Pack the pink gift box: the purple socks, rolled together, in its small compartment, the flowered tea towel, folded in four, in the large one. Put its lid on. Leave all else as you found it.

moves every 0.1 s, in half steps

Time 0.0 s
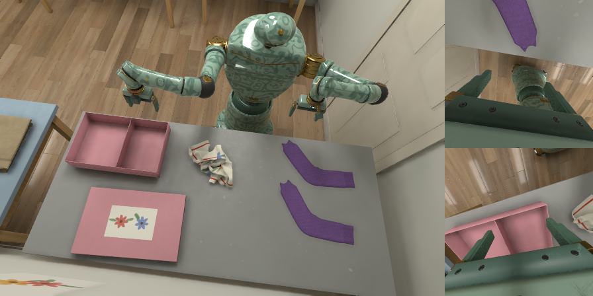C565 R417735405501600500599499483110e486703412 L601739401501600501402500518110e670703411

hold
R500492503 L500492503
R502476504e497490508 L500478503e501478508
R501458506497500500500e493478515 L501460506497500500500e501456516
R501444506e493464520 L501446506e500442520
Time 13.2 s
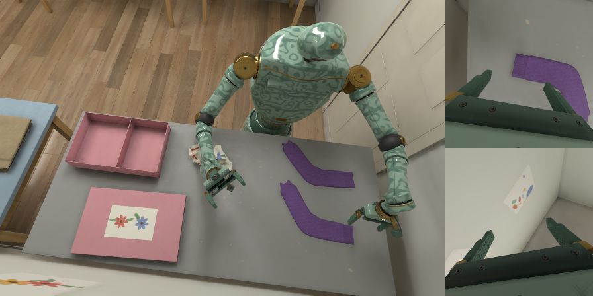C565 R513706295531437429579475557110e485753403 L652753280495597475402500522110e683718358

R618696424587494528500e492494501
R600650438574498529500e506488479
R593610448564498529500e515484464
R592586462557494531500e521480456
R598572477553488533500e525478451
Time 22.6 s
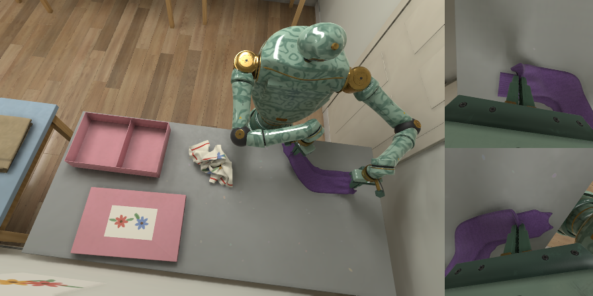C565 R595766368500600499452501588003e526728368 L658766327499600494400500509004e710721380

R506536542e505536514 L514538548
R505536534500498500500e506538515 L512538540506498499500
R503538530 L510538536506498499500
R502540524500496500500 L508540526
R501536518 L505538519503498500500
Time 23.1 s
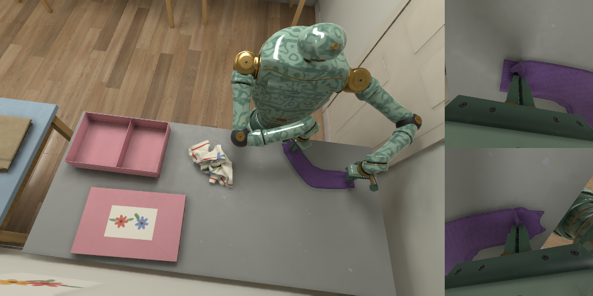C565 R597776377500600499450500587003e527737372 L660776337500600499400500507004e714723387

R500524510 L503524510503498500500
hold
hold
R495500506500500500513 L509500502500500500512
R492500514500500500529 L517500501500500500528
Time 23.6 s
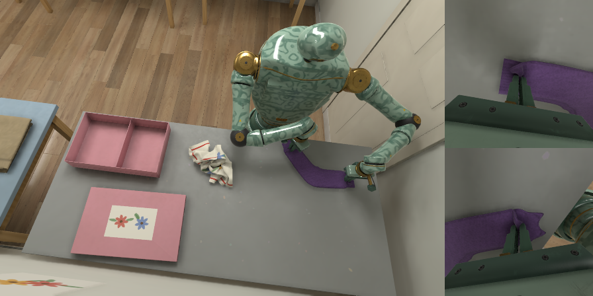C565 R596779378500600500450500586016e526740374 L661779338500600500400500507015e714723388

R491500516 L518498499
R492494514 L516492499
R494474511 L510470500
R496450509502500501505e503456480 L507446500500500500505
R492434507502504501500e499440474 L502438501500506500500
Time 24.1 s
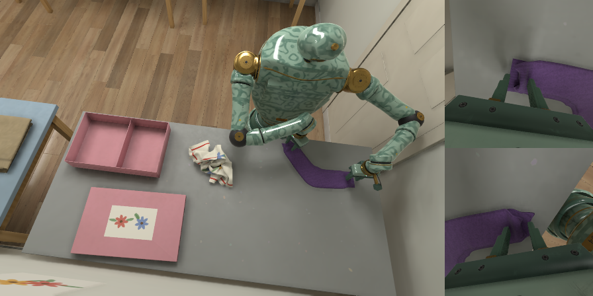C565 R595774381500600499450500587037e525735371 L665773338500600500400500507037e716720390

R482428501500510500505e488430473 L495444504500514500505
R456430494500516500500e461428478 L480456510500520500500
R429432491502522501506e431430488 L462464516500526500506
R403436486502524501500e402434503 L445472523501528498500
R382440483500524500505e379440521 L433476529501528498506
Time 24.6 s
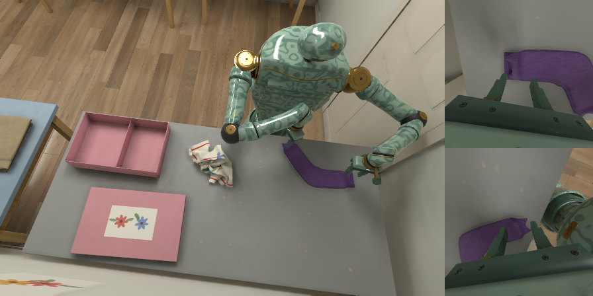C565 R581756380500600499463500593048e512717367 L658762341500600500403500525048e715717386

R367444479500522500500e363448541 L422480533500528500500
R359450478502522501506e357456562 L416482537500530500505
R361456477502524501500e365464578 L415486538500530500500
R367464479500524503500e382474586 L416492541502530501500
R376472481500522503500e402482589 L418498545502530501500
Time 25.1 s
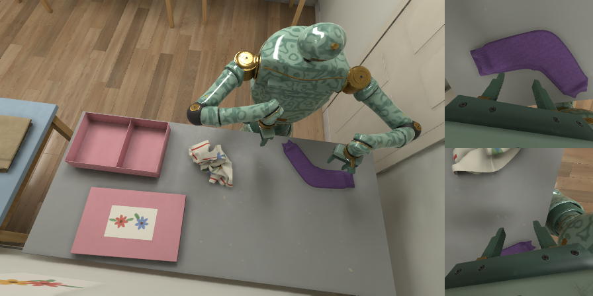C565 R547744374501600499483501599059e478707384 L637758350500600500413500550059e704719373

R385478483500520503500e418488588 L417504550502532501500
R389482483502520501500 L415512556500534500500
R389484483502518501500 L412520566500536500500
R389486483500518503500 L407526572500534500500
R389488483500518503500 L404532580502534501500e393536459
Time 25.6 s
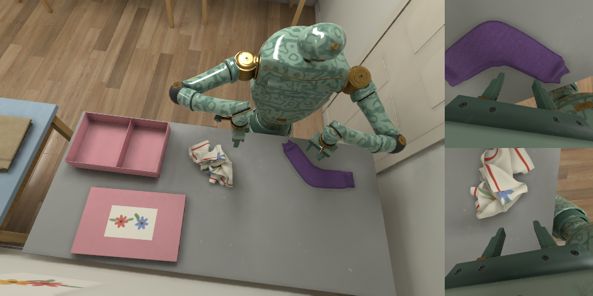C565 R518739369500600500500500600059e460705407 L615762366501600500432501574059e685723360

R391490482499520502500 L400538585502536501500e377546469
R398494485500518500500 L403540584502534501500e376548481
R433496492499512502500 L438524555500520500500e418530492
R474500498 L477510523e470514500
L500500503500500503500
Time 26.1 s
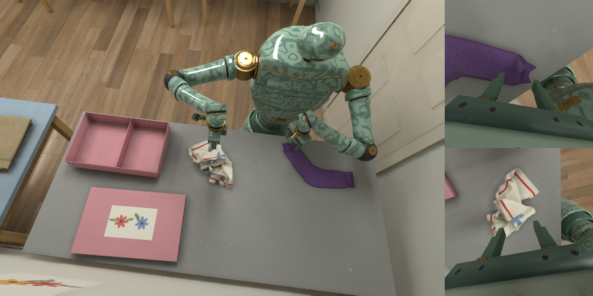C565 R498738366500600500512500599059e455704420 L596769382501600500450501587059e661731355

L503500500
L500504500500500500505
L498524499497500498500
L498546499494500495500
L500548500
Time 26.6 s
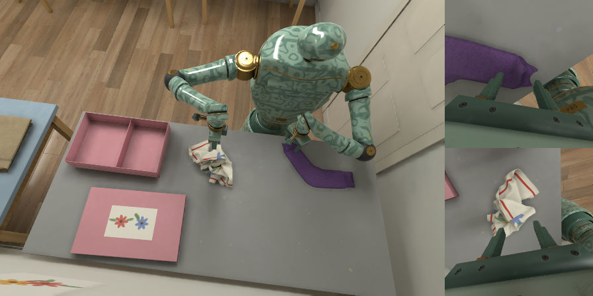C565 R498738366500600499512501599059e455704420 L596774381502600498450503587064e661734356

L499538502
L500524500e505530516
L502516501
L502510501
L502510501500500500500
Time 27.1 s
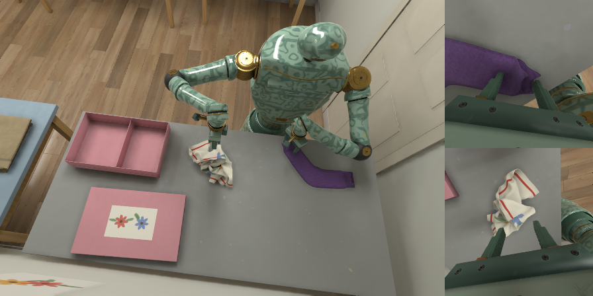C565 R498738366500600499512501599059e455704420 L596779381502600497450504586064e661739359

hold
hold
L502506497500500500493
L505504494498500499478
L507504490
R500498500 L508504489500500497485
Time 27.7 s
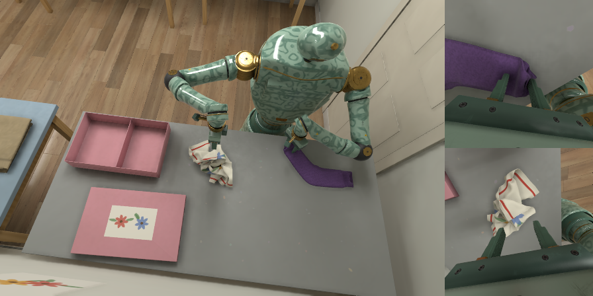C565 R498738366500600499512501599059e455704420 L597779380502600495450505586029e662739359

L512504484495500496500
L512504484494500495485
L511504483492500494500
L508504486492500494494
L508504489491500496494
